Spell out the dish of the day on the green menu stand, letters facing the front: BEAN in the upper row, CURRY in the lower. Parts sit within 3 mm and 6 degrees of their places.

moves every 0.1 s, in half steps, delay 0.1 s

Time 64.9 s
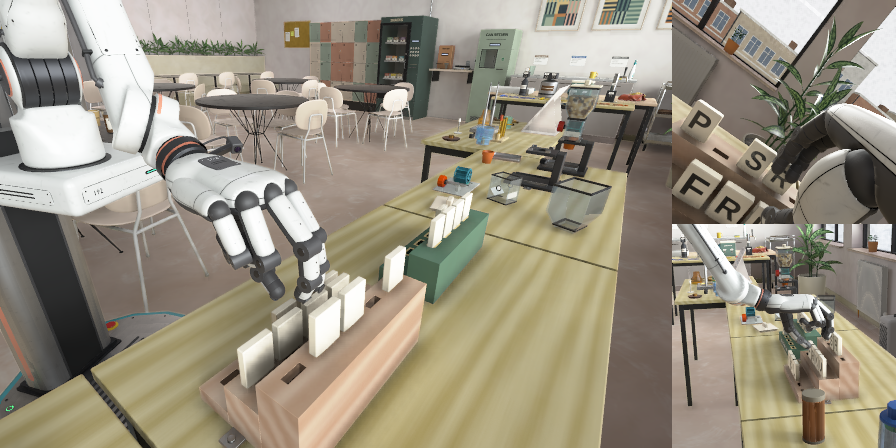C525 R487564340537589473571454448041t521535676i533597678m509598678r486557594l469556585e390440413

R458510441
R473520464
R488526484
R496516497
hold
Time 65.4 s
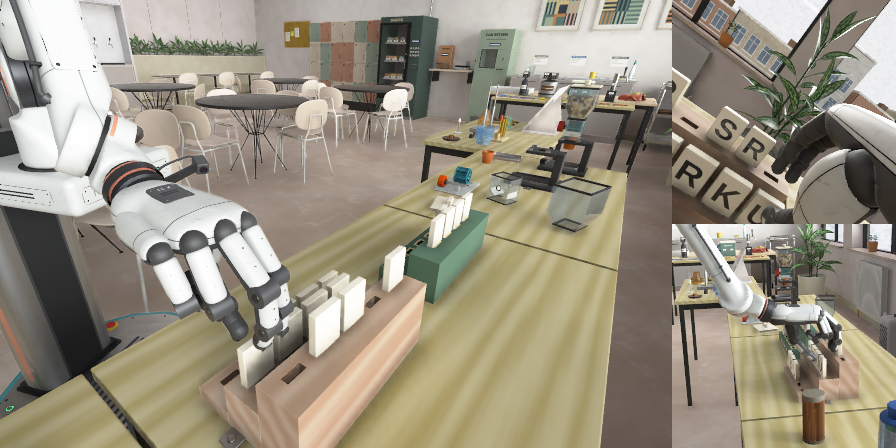C525 R479568328537589473571454447041t521535676i533597678m509598678r486557594l469556585e388444404

R500496502
hold
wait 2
R497498504
R499498504
hold
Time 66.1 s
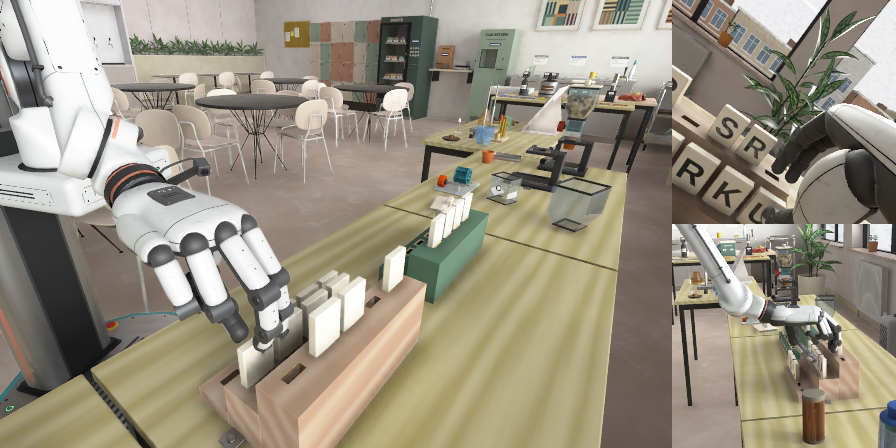C525 R479569329537589472571454447041t521535676i533597678m509598678r486557594l469556585e389444404

hold
R498498502
hold
R498506502t500505500i500496500m500495500
R498518500
R498526500t500504500i500496500m500495500
R496526501t500504500i500496500m500495500
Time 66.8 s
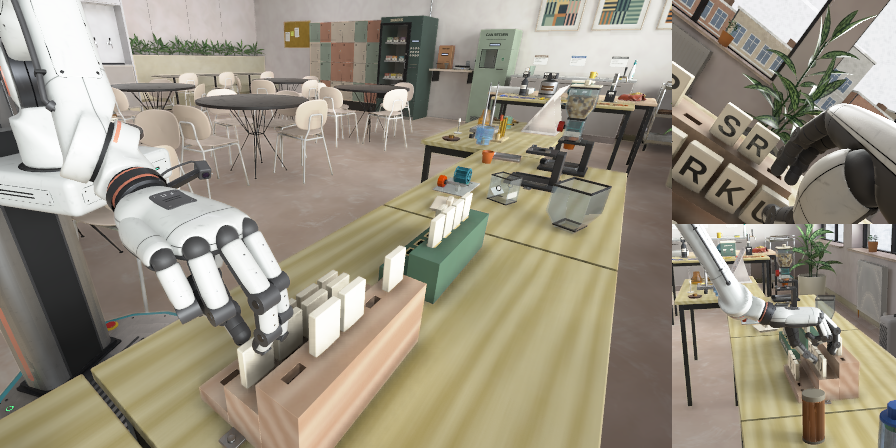C525 R479571329537589472571454447034t521539676i533594678m508594678r486557594l469556585e390445403

R498518502500500500500t500504500i500496500m500495500
R498510500t500504500i500496500m500495500
R500502500t500504500i500496500m500495500
R500498500t500504500i500496500m500495500
Rt500504500i500496500m500495500
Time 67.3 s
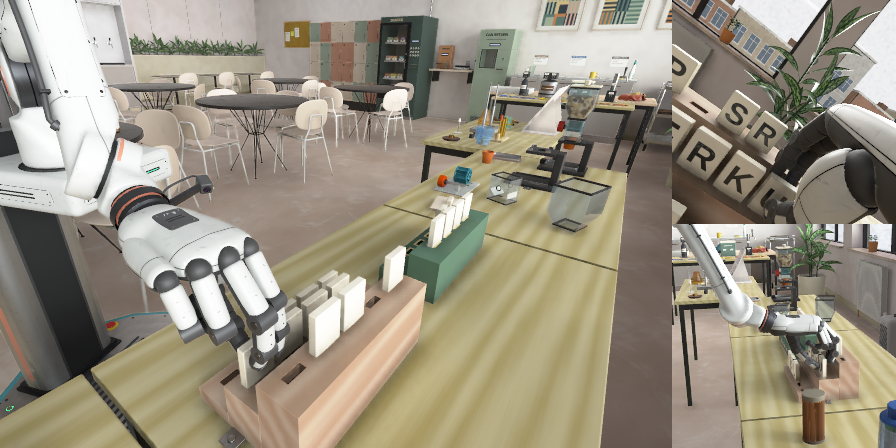C525 R479576328537589472571454447021t521545676i533588678m508586678r486557594l469556585e391448401

R500498500t500504500i500496500m500495500
Rt500504500i500496500m500495500
R500498500t500499500i500496500m500500499
Ri500495500
R500498500t500508498i500498499m500495498
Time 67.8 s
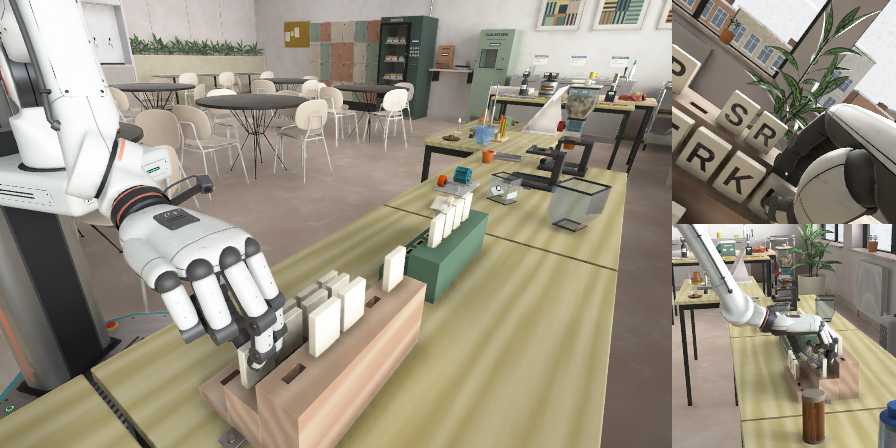C525 R480576328537589472571454447013t521547677i534582678m509581679r486557594l469556585e392448401

Rt502520494i499495497m500490496r500501496l501500497
Rt503529490i498490496m499486495r500500496l501501496
Rt503530489i498489496m499486494r500500496
Rr500500496l501501496
Rm499486493r500500496
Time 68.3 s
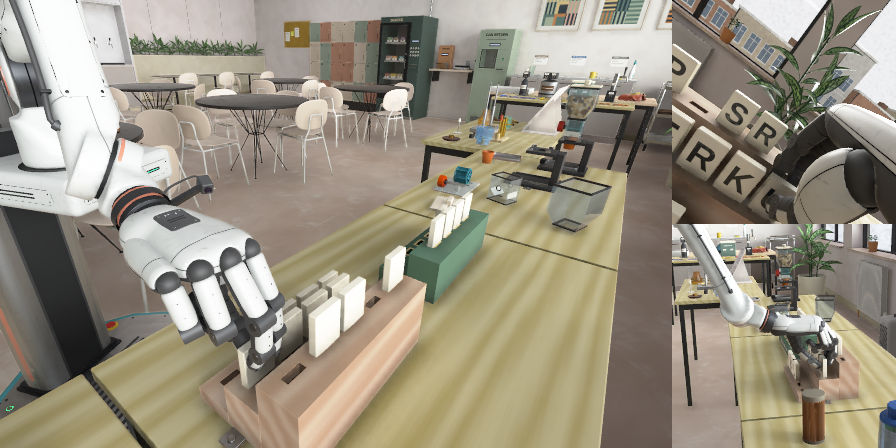C525 R479576328537589473571454447009t521550676i534580677m509580678r486557590l470556581e392448401

R500484500r500501496l501501497
R500466500r500501496l500501497
R500440500
R500418500r499501496l500501497
R503410507i497489496m500487494l500501497
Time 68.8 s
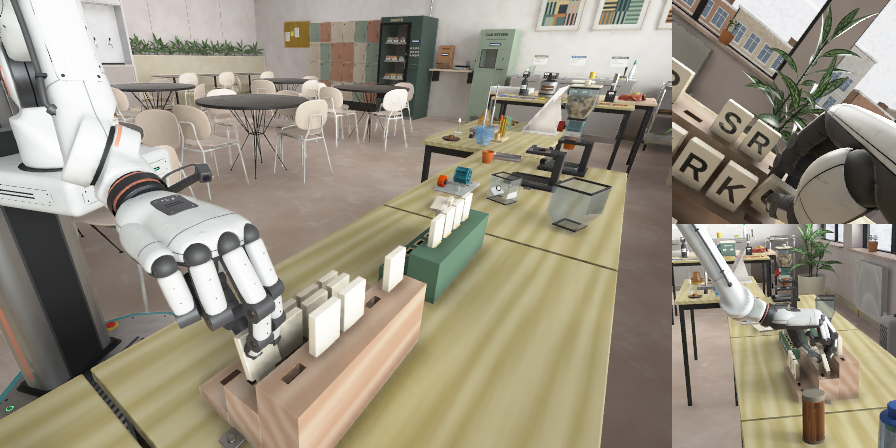C525 R480570328537589473571454447006t522551676i534580677m508578677r486558584l470558576e389444404

R508416517500500498500
R520432533r500502498
R535454555500500498500
R546478573499500496500
R551496584499500496500
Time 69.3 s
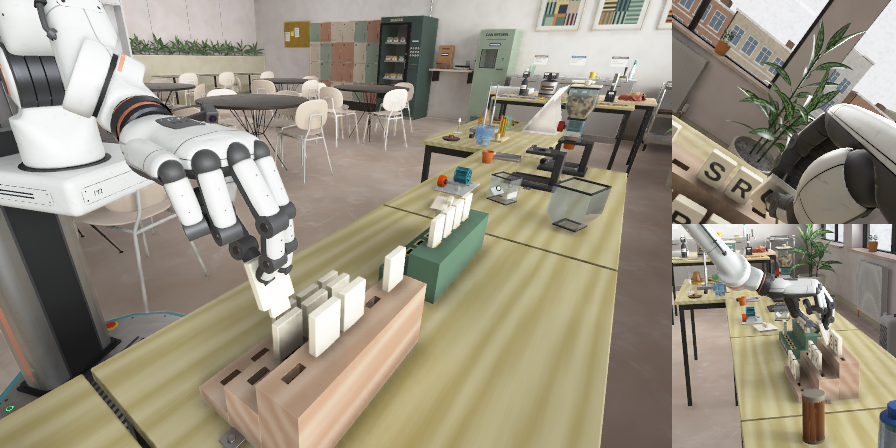C525 R484550335538588473570453447006t522551676i533580677m509578677r486560580l469559573e382435416

R554506586499500496500
R554512588501498494500
R554516588501498494500
R554516586501500494500
R554518586
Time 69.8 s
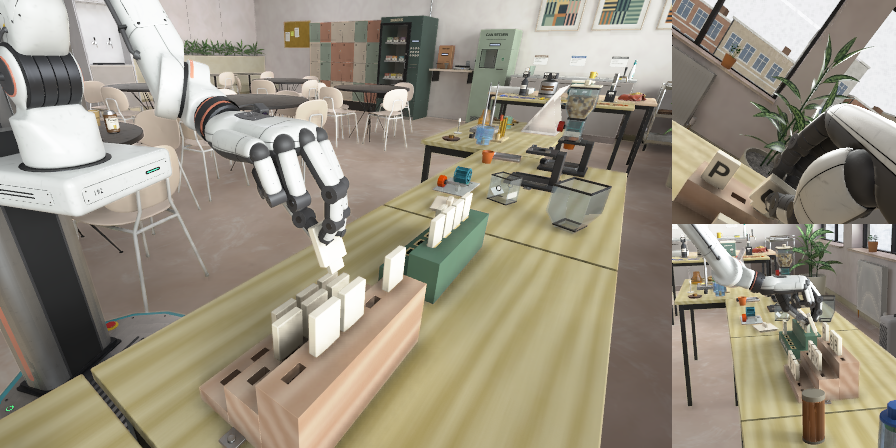C525 R500552358542586472568450447006t522551676i533580677m509578677r486560580l469559573e389436424

R554516586501498496500
R554516588503498494500
R554514588
R554514586503500496500
R554514586
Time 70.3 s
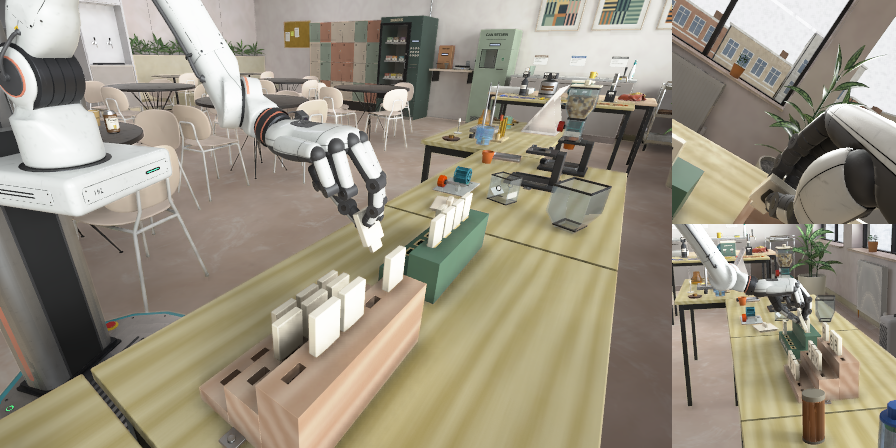C525 R515557382545585473566448446006t522551676i533580677m509578677r486560580l469559573e400440431

R554514586504498499500
R554514586504498499500t501526490m499486493r499501499
R554514586504500499500
R554514586
R556514587504498501500
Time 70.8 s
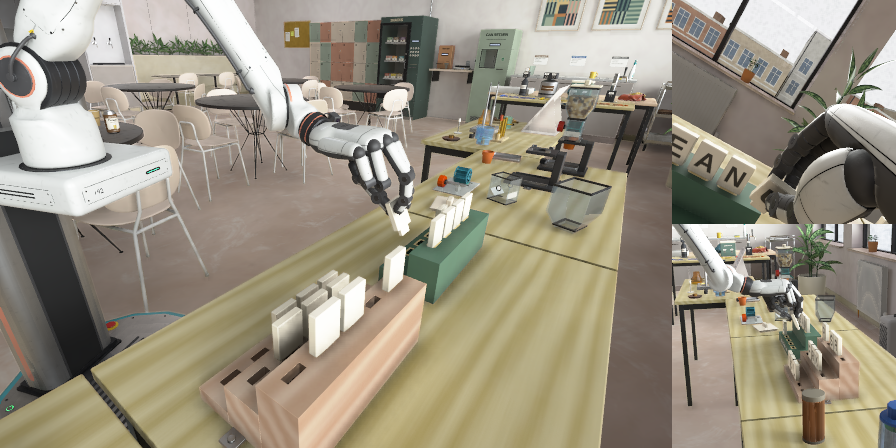C525 R531562406546585476565449444006t522551676i533580677m510578677r485561579l469559573e410446441

R554516586
R553516584504498499500
R553516584
R550518578
R543524567
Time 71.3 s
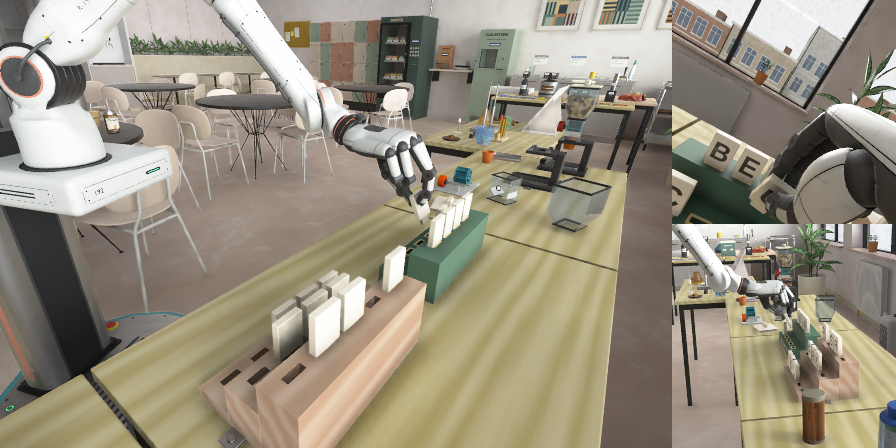C525 R545567428546586478566451443006t522551676i533580677m510578677r485561579l469559573e419456452

R528528546
R513528522
R503520507
R500508498
R498500498
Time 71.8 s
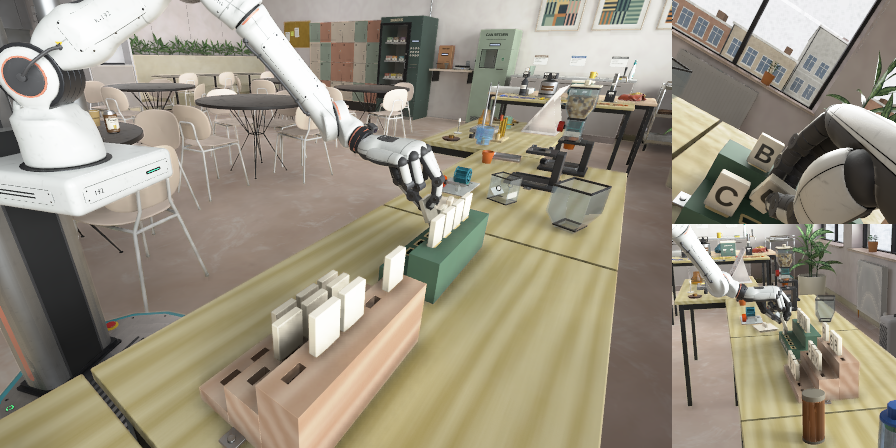C525 R554575442546586478566451443006t522551676i533580677m510578677r485561579l469559573e426466458

R496498497502500500500
hold
R498496498
hold
R496504497498496498500
